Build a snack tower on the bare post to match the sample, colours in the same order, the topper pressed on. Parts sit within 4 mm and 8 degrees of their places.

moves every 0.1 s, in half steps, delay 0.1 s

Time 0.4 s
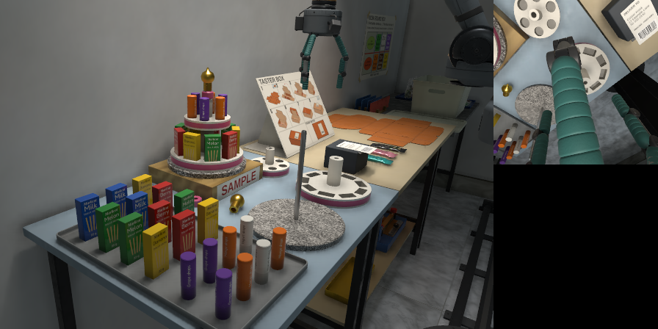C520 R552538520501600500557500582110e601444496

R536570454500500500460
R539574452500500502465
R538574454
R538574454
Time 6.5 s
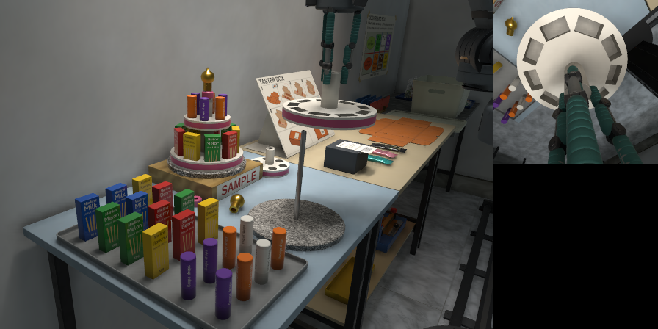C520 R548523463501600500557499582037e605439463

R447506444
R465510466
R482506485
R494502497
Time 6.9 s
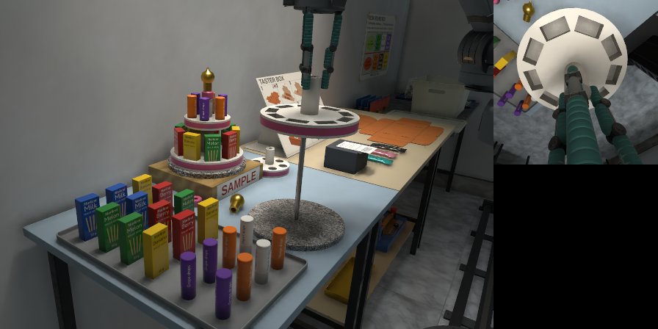C520 R536525451501600500556500583037e594445456

hold
hold
hold
R500504502
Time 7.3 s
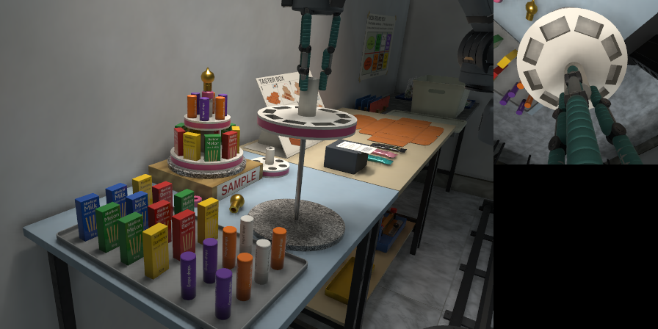C520 R535525450500600499556501583037e594446456

R498508502
R498510502502500500500
R498510502
R500510502
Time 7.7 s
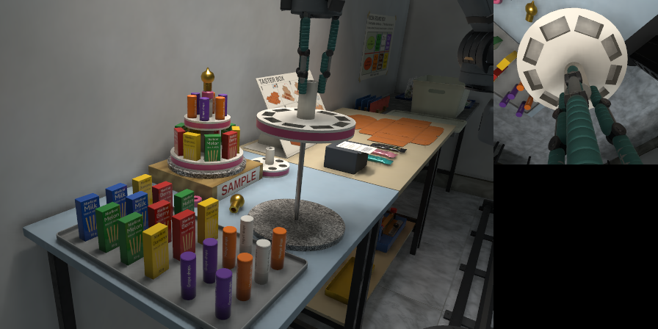C520 R535527450500600500556500583037e593446456

R500510500
R500510500
R500508500
R500502500
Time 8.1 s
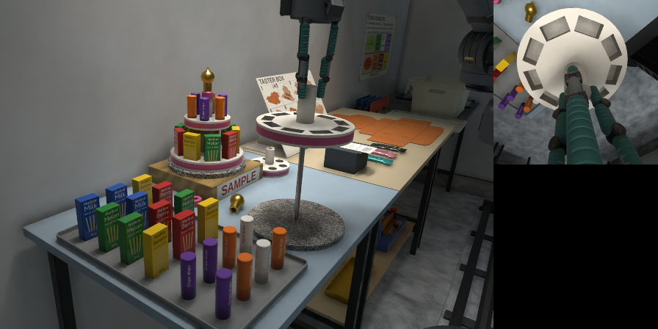C520 R535529450500600500556500583037e593446456

hold
hold
R500520500
R500544500
R500562500
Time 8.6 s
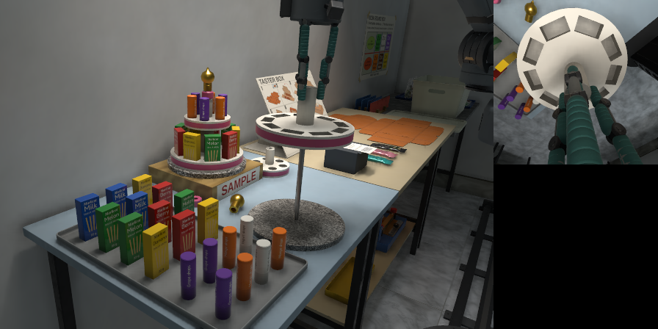C520 R535531450500600500556500583037e593446456

R500570500
R500570500
R500570502
R500570502
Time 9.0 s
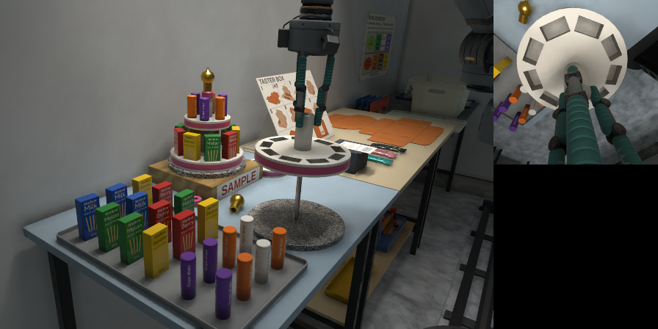C520 R535546450500600500556500583037e589449455

R500572502
R500572500
R500570500
R500570502
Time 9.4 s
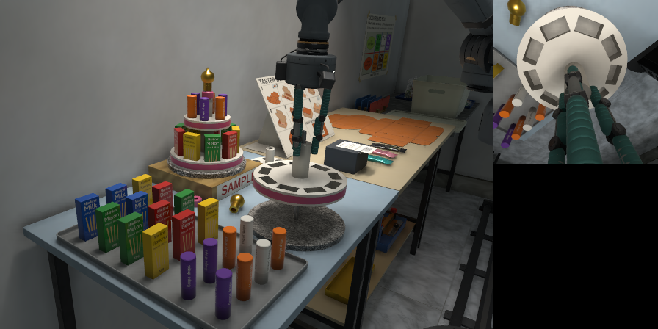C520 R535562450500600500556500583037e583454454

R500568502500502500500
R500556502
R500544502
R500526502
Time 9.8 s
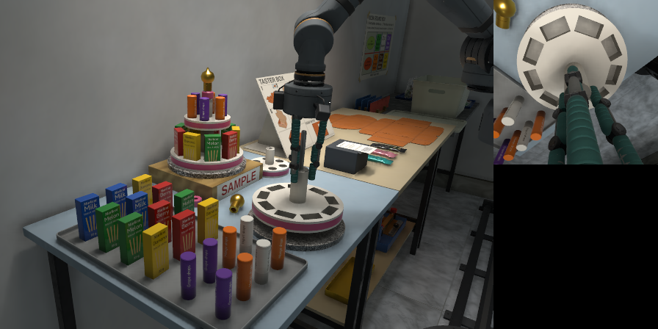C520 R535577450501600500557499582037e577462454

R500516502500500500517
R500508502
hold
hold
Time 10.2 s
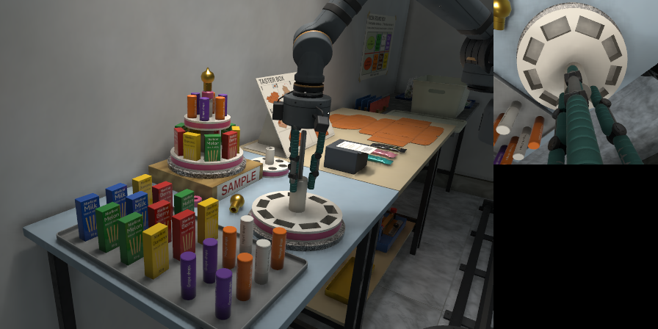C520 R535581451500600500557500582041e575464453

hold
hold
hold
hold
R500476498
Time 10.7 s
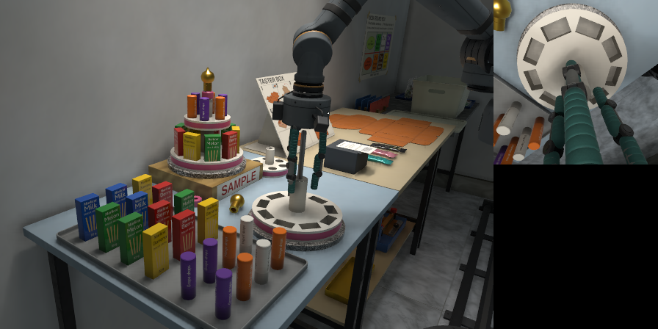C520 R535581451500600500557500582054e575464453

R500450500
R502424500
R502408500
R500398502e543458499
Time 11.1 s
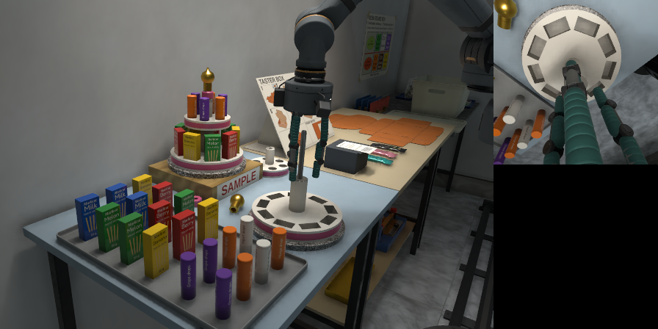C520 R535571451500600500557500582054e579459454

R501398506500500498488
R506402521
R513418545
R520452574
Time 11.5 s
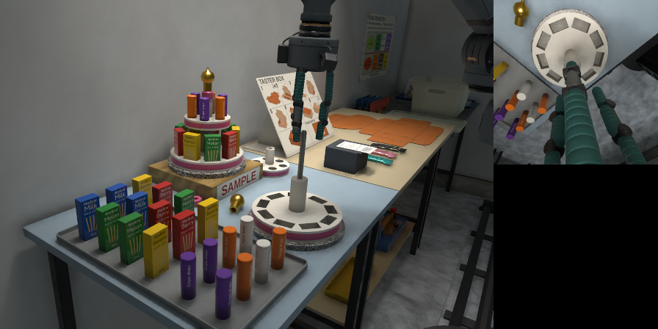C520 R535549452500600500557500582048e589450455

R527490592500502498500
R528520596
R528534594
R528540594500502500500
